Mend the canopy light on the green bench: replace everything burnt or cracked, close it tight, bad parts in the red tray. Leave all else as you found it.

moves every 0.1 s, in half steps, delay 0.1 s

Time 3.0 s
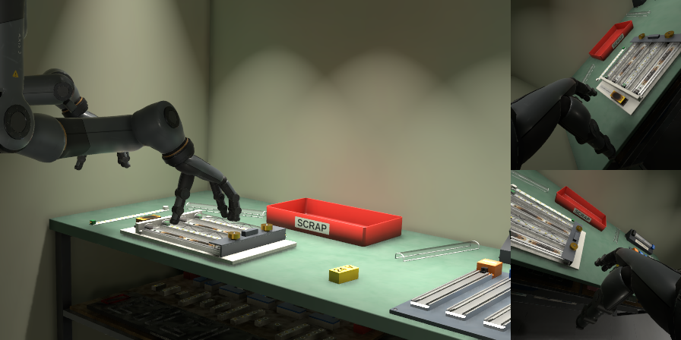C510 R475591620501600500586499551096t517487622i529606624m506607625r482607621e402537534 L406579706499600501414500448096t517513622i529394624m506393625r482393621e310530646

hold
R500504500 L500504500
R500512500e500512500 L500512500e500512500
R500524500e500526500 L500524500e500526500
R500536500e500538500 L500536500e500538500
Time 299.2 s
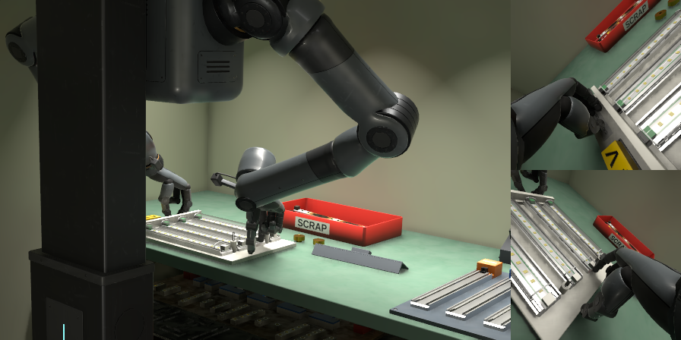C510 R505614657493599508537496593046t517504622i527589624m506544575r487540566e557537570 L449615726500600501423501436016t516469623i525437624m506437624r487460567e370507685

R517502490i501505499 Lt502501501i500499500
R510502497i500495500 L496528498t500497500i500501500m500502500r500500499
R504502502i499492501 L500528498t500496499i500503499m500503499r500500497
R501502504i499493501
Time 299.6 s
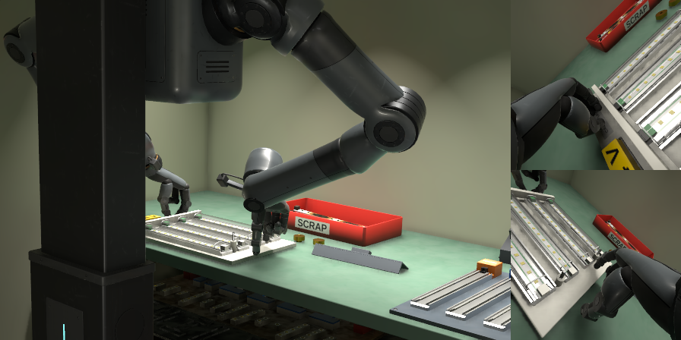C510 R508614655492599507535496593049t517504622i528595623m506544575r487540566e560535568 L449615726500600501423501436014t517468623i525436624m506438624r487460566e370507684

Lr500500497
Ri500498500 Li500501500r500500497
Ri500499500
R503504508 Lr500500497
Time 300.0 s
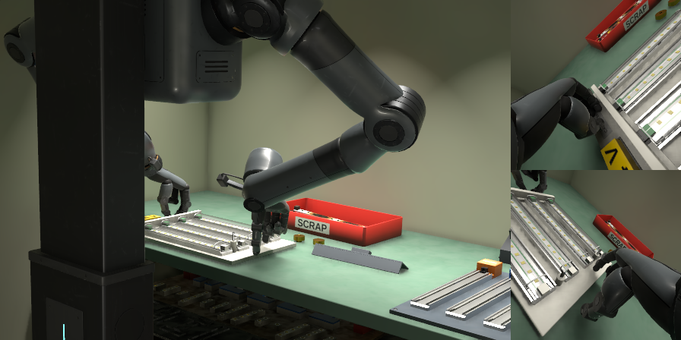C510 R508614655492599507535496593046t517504622i527589624m506544575r487540566e560535568 L449615726500600501423501436012t517467622i525439623m506440623r487460562e370507685

R503504510
R502504512 L500528500
L498528500r500499498
hold
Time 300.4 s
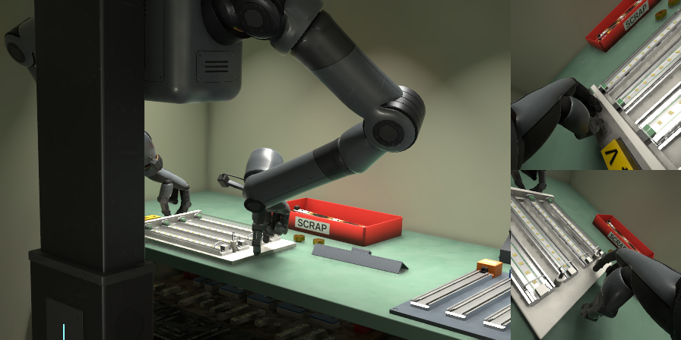C510 R508614656492599507535496593046t517504622i527589624m506544575r487540566e560535568 L449615726500600501423501436012t516468622i525439623m506440623r487460560e370507685

hold
R501490504t500503497i500495494 L500518500
R503474504t500509489i499490487 L500506502
R505450505t500511486i499489487 L500482502
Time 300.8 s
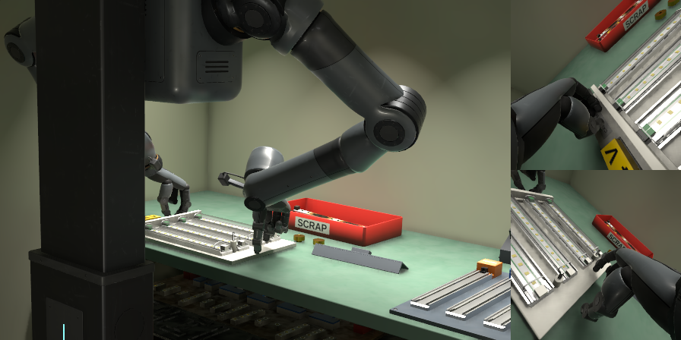C510 R508612656492599507535496593042t517506621i527585620m506544575r487540566e560534568 L449615726500600501423501436011t517467622i525439624m506440623r487459558e370507685

R510434501496502499500t500510488i499490491e524466501 L502456502
R534438498490508501500t500510495i499490497e530456506 L502438498t499505501i500498501m500497501r500501506
R563454500481514506500t500508498i499495499e531450506 L501438496
R592478504471522508500t500503499i500498499m500500499e533444508 L498454498r500501506
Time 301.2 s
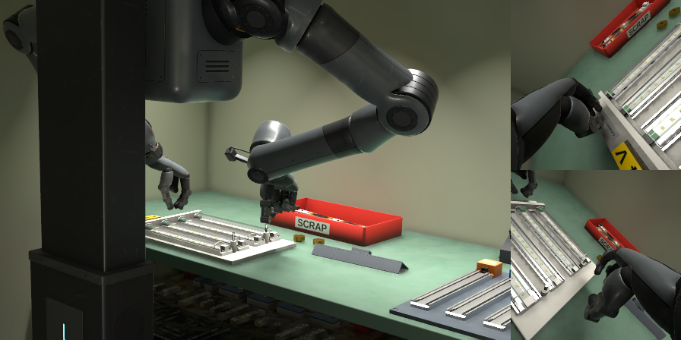C510 R513600656492600502539501592022t517519608i526571609m506544575r487540566e565528567 L449605726500600501423501436012t517466622i525438624m506439624r487460561e369499686

R614496507463526509500t500499500i500498500m500500501 L500472502t500502501r500500504
R626504508458528511500t500501500 L501490504
R628504506458530511500t500503500m500500501 L502498502
R625502504460530511500t501500500
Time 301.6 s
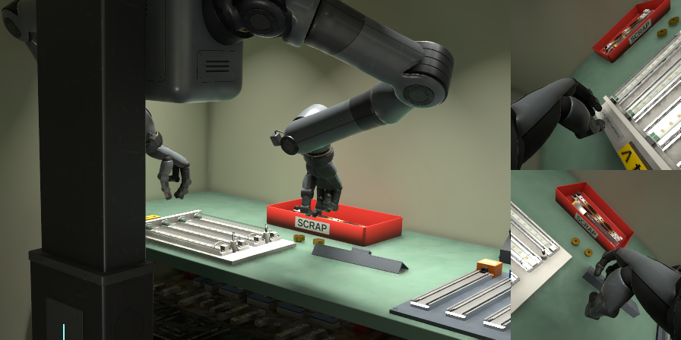C510 R538598657482596478555528579018t517521608i526569609m506544575r487540566e572516570 L449600726500600501423501436016t517470624i525437625m506437624r487460567e368493686

R625504502460528511500t501502499i500496499m500500498r500500499
R604510503466524510500t500501500i500499500m500500499r500500501e500480546
R582518502473520507500i500498500r500500501
R544526502485510504500t499501500i500502500m500500501
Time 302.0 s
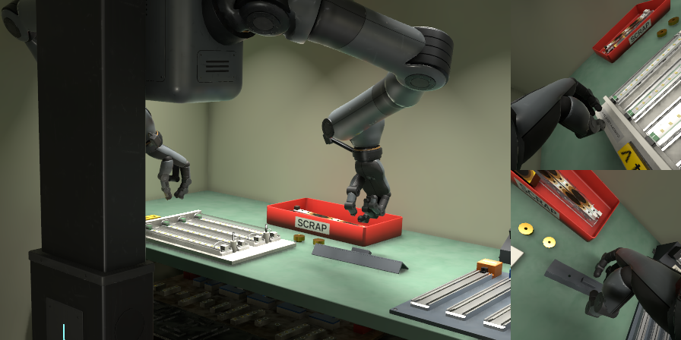C510 R562599657468586459565551556015t518524607i526567609m506544574r487540566e573510578 L449600726500600501423501436016t517470624i525437625m506437624r487460567e368493686

R514528500t500501500
R500518498500500498500
hold
hold
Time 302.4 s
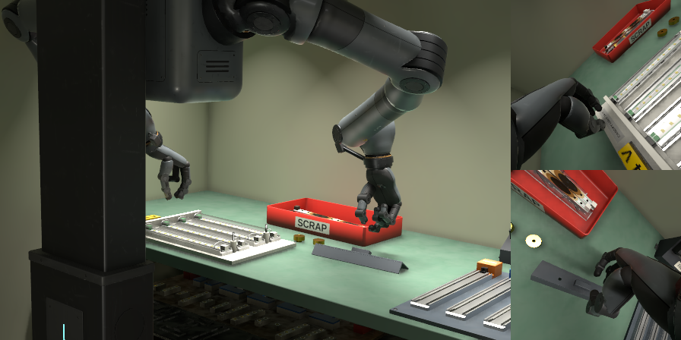C510 R565603657466583456566554552014t517525607i526568609m506544575r487540567e572511582 L449600726500600501423501436016t517470624i525437625m506437624r487460567e368493686

hold
hold
hold
hold
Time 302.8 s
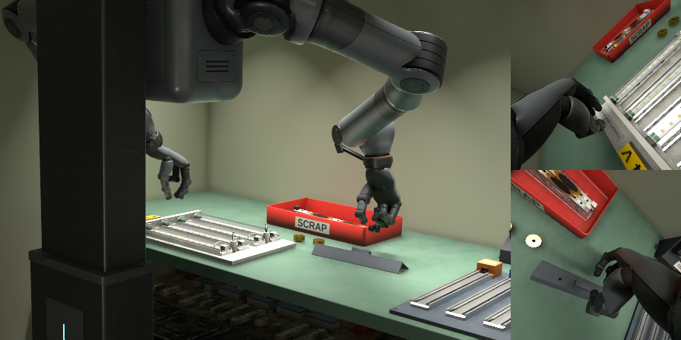C510 R565604657467584457566554552014t517525607i526568609m506544575r487540567e572511582 L449600726500600501423501436016t517470624i525437625m506437624r487460567e368493686

R499498496
R497498494
R499498496
hold
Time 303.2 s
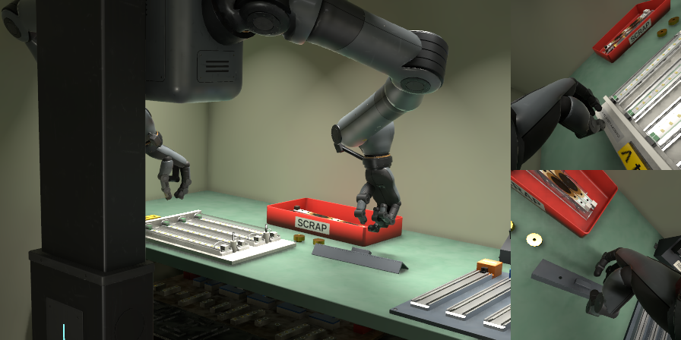C510 R565603656467584457566554552014t517525607i526568609m506544575r487540567e572511581 L449600726500600501423501436016t517470624i525437625m506437624r487460567e368493686

R500500500
hold
R498504500
R498514498
R498528498498502502500
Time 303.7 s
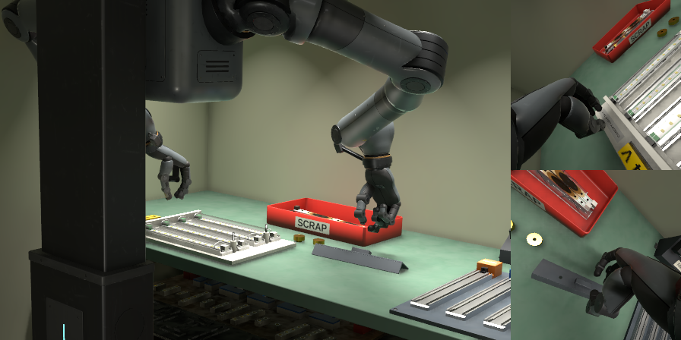C510 R565604656467584457566554552014t517525607i526568609m506544575r487540567e572511581 L449600726500600501423501436016t517470624i525437625m506437624r487460567e368493686

R497548496
R493558493
R489550489
R488536486
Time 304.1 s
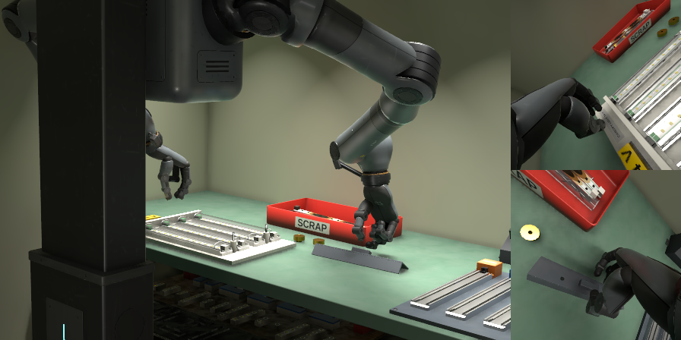C510 R564614655465583456566555551014t517525607i526568609m506544575r487540567e569516583 L449600726500600501423501436016t517470624i525437625m506437624r487460567e368493686

R491524489
R493514491
R495508493i500501501
hold
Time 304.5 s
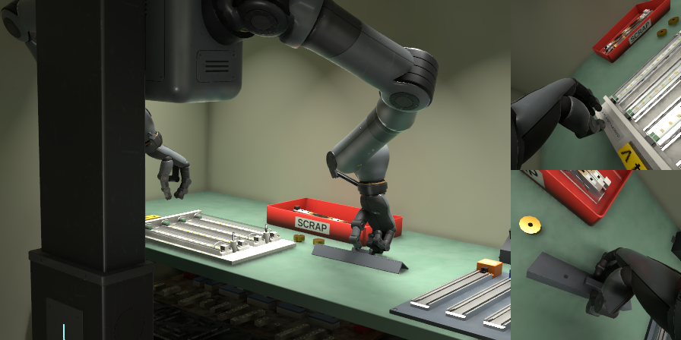C510 R562618653466584457567554551014t517525607i526567608m506544575r487540567e568519582 L449600726500600501423501436016t517470624i525437625m506437624r487460567e368493686

R497508496
hold
Rt500504500i500498501
Rt500505500i500497501
Ri500496501
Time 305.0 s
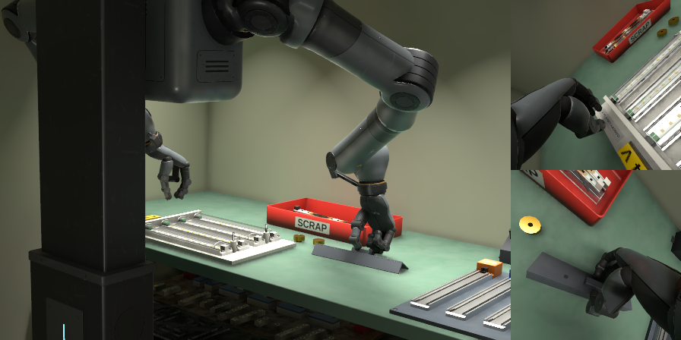C510 R562618653466584457567553552013t517525607i526566608m506544575r487540567e568519582 L449600726500600501423501436016t517470624i525437625m506437624r487460567e368493686

Rt500503500i500496501
Ri500496501
Rt500502500i500496500
Rt500502500i500495500
